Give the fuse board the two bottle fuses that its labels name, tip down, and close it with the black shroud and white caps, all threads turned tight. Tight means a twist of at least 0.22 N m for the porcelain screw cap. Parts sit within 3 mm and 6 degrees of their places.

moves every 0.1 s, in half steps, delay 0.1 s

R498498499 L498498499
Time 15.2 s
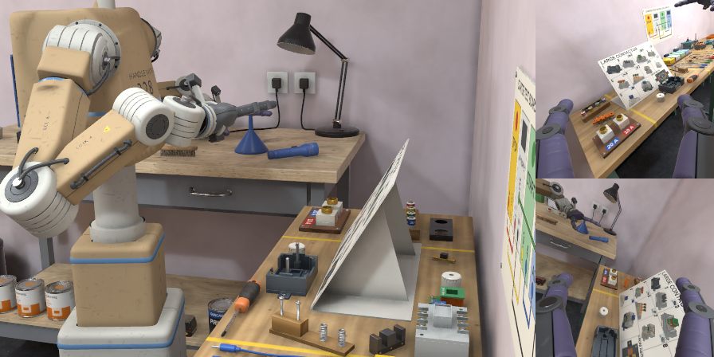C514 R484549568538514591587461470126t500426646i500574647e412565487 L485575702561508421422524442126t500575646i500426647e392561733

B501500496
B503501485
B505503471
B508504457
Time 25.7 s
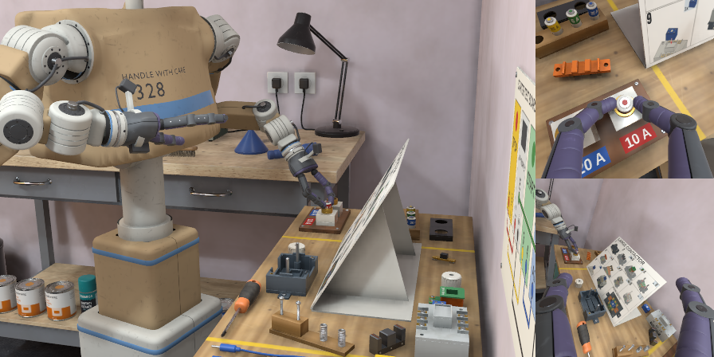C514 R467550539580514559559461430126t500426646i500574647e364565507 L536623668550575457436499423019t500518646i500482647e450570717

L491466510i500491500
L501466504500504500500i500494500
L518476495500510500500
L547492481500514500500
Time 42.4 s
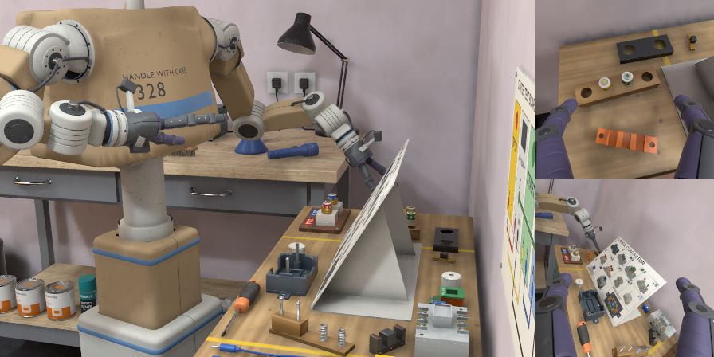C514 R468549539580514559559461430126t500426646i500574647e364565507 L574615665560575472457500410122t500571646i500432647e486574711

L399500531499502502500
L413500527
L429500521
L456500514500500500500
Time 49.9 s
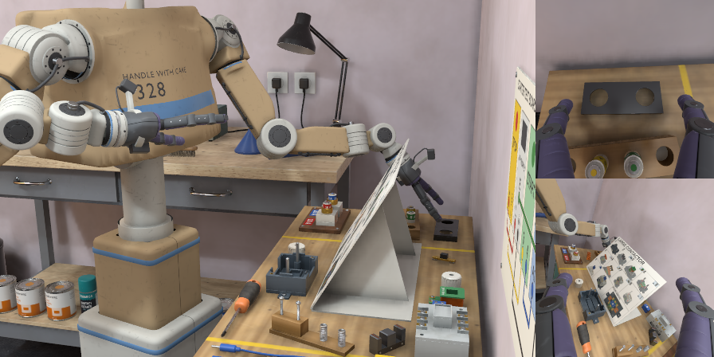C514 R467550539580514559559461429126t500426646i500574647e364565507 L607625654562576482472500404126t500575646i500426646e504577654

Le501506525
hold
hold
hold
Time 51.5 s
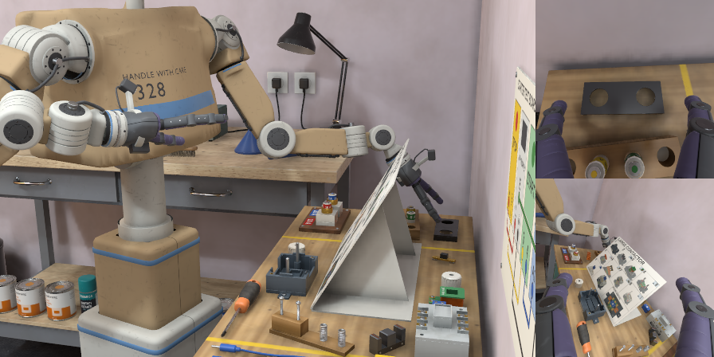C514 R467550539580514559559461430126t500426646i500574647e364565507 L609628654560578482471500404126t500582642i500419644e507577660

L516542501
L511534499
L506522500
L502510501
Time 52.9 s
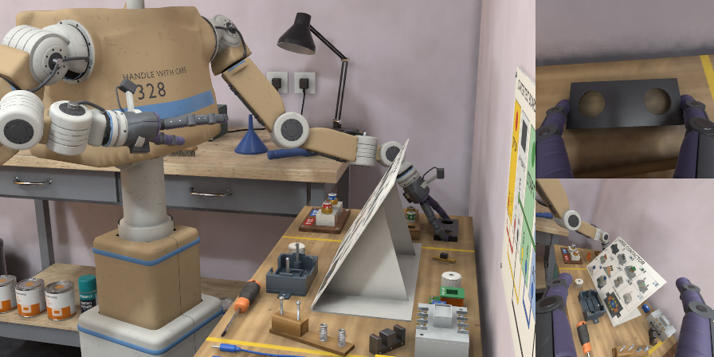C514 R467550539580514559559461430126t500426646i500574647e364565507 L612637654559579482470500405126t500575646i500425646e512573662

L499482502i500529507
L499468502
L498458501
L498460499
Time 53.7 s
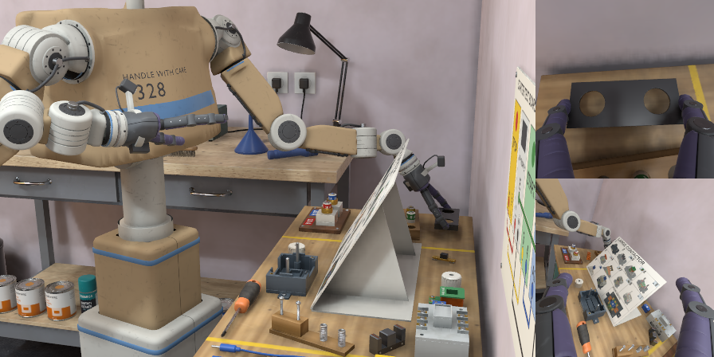C514 R467550539580514559559461430126t500426646i500574647e364565507 L612629654559579482470500405126t500574646i500425646e510574660

L478472510506484493500
L463462512511476491500
L452454515514470489500
L438452519514468487500
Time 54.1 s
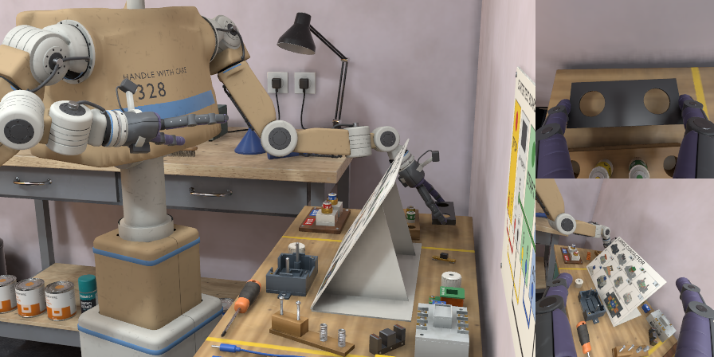C514 R468550539580514559559461430126t500426646i500574647e364565507 L609625656563577492480506402126t500574646i500425646e503579659

L424454526512468487500e440532541
L411464532508476486500
L406478537502484486500
L402496542496496486500e390524543
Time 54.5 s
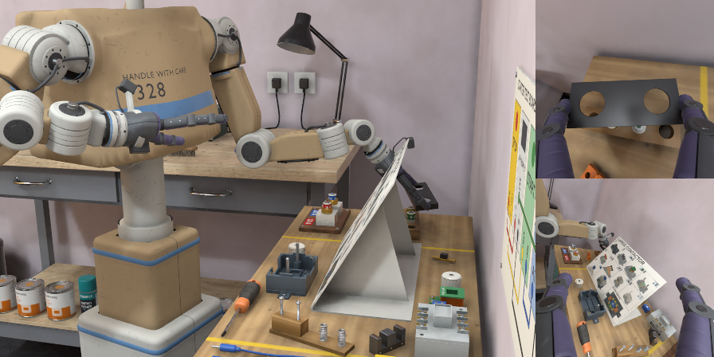C514 R467550539580514559559461430126t500426646i500574647e364565507 L591615662571569512503514401126t500574646i500425646e485587668

L400508544489506486500e360516544
L400514548485514487500e351500552
L403514547482520491500e370484568
L402514542483524501500e400472592
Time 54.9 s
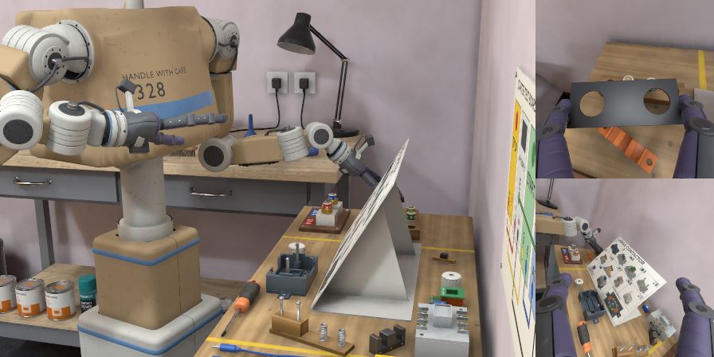C514 R467550539580514559559461430126t500426646i500574647e364565507 L571616670577563502499506400126t500574646i500425646e456588679

L411510532488528511500e441464610
L439500516498526520500e496466612
L463490504505522524500e546470607
L477484501506518521500e562472593
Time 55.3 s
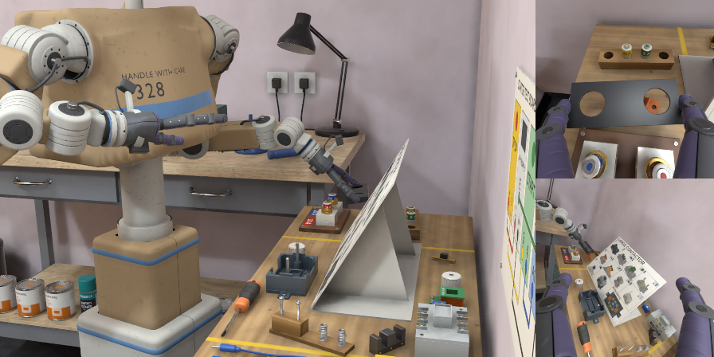C514 R467549539580514559559461430126t500426646i500574647e364565507 L555617674571569486481499402126t500574646i500425646e452581700

L478488504504514516500e555472575
L484494506503510511500e535480544
Le518490518
hold
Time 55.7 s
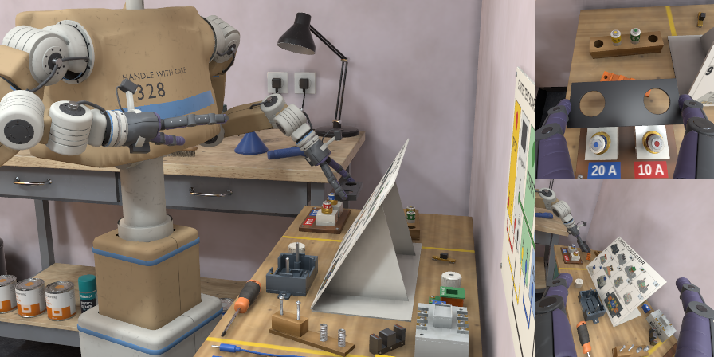C514 R468549539580514559559461430126t500426646i500574647e364565507 L551615674563576483473500404126t500574646i500425646e458578709

hold
hold
hold
hold
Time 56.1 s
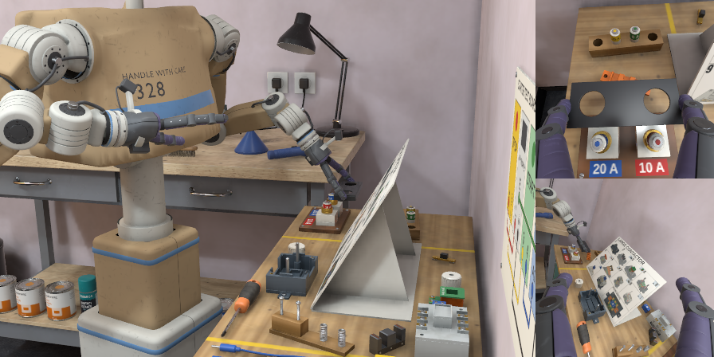C514 R467550539580514559559461430126t500426646i500574647e364565507 L551615674562577482473500404126t500574646i500425646e459577710

L499498502
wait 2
L477500508
L454502514
L444504515
L445508515
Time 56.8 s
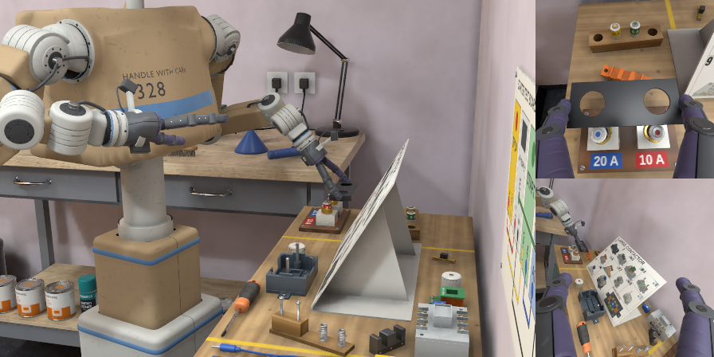C514 R468550539580514559559461430126t500426646i500574647e364565507 L547616676562577482472500404126t500574646i500425646e453576710

L464518510
L484526506
L496532501
L498528499
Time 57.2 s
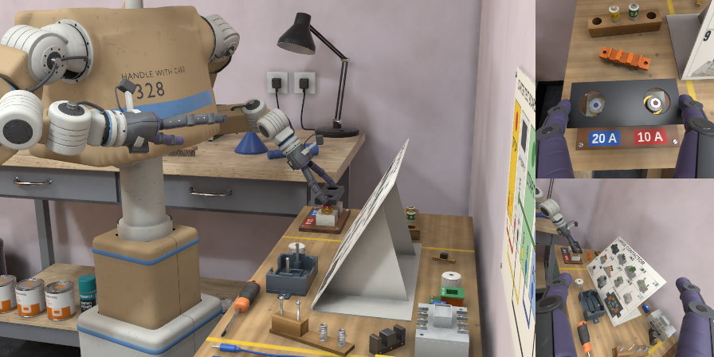C514 R467550539580514559559461430126t500426646i500574647e364565507 L539620678562577482472500404126t500574646i500425646e441576702

L500516500
L500504500
hold
hold
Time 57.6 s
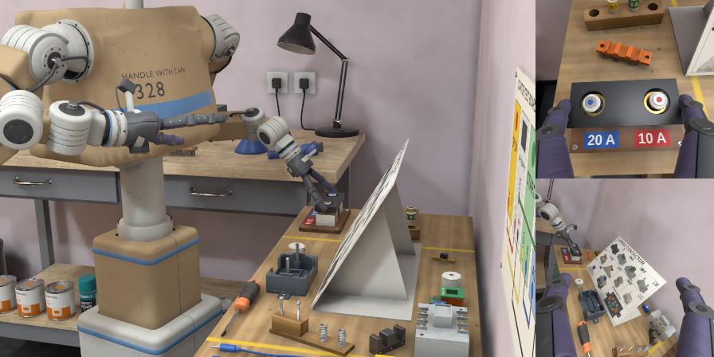C514 R467550539580514559559461430126t500426646i500574647e364565507 L539624677562577482472500404126t500574646i500425646e440577700

L499500502
L499504502
L499510502
L498518501
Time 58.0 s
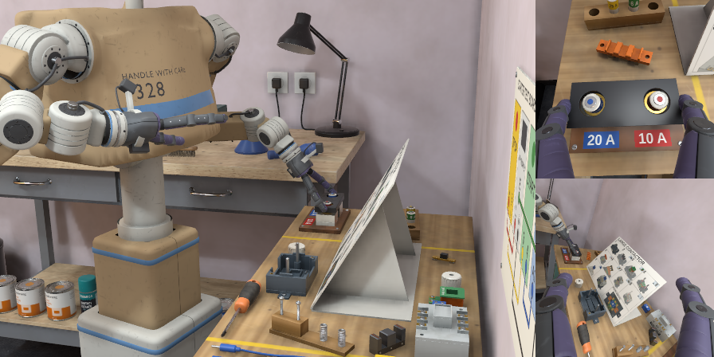C514 R467550539580514559559461430126t500426646i500574647e364565507 L539624678562577482473500404126t500574646i500425646e440577700

L498520501
L499520502
L500512500
hold
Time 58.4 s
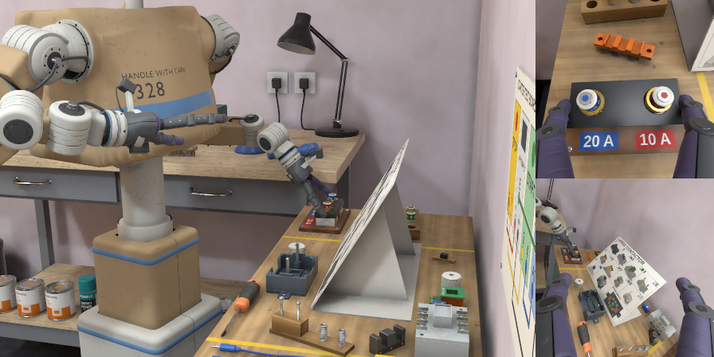C514 R467550539580514559559461430126t500426646i500574647e364565507 L539629678562577482473500404126t500574646i500425646e439578696

hold
hold
Lt500510495i500491496
Lt500513493i500485493
Lt500513493i500481490
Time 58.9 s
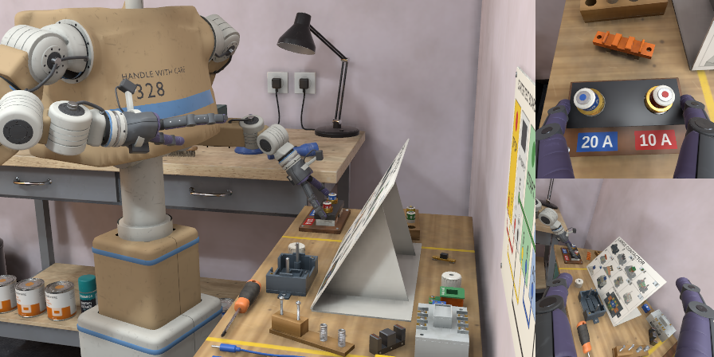C514 R467550539580514559559461430126t500426646i500574647e364565507 L539629678562577482473500404126t500581642i500419644e439578696

Lt500506497i500491495
Lt500498501i500503501
Lt500495503i500508504
Lt500495503i500507504
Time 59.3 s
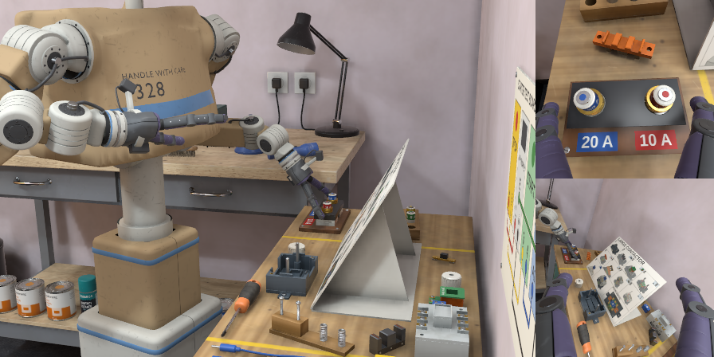C514 R467550539580514559559461430126t500426646i500574647e364565507 L539629678562577482473500404126t500586640i500413640e439578696

hold
hold
R499494502 L499494502
R499482502e493476494 L499482502i500501500e500486500
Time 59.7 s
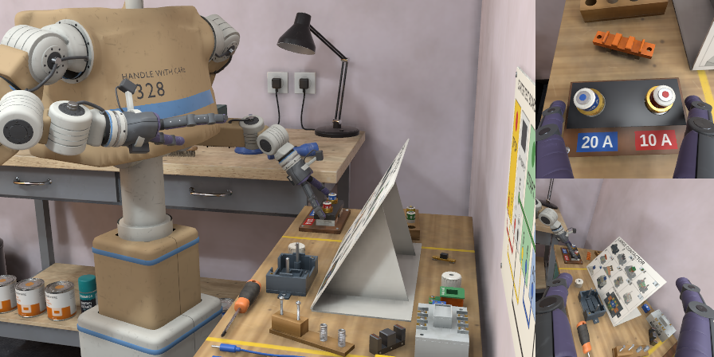C514 R467549539580514559559461430126t500426646i500574647e364565507 L539629678562577482473500404126t500582642i500418643e439578696

R499466502e488452492 L499466502e500468500
R498452501e488440492 L500454500e501456502
R498442501e491438489 L500446500e502454509
R499446502e495442490 L499448502e502456507
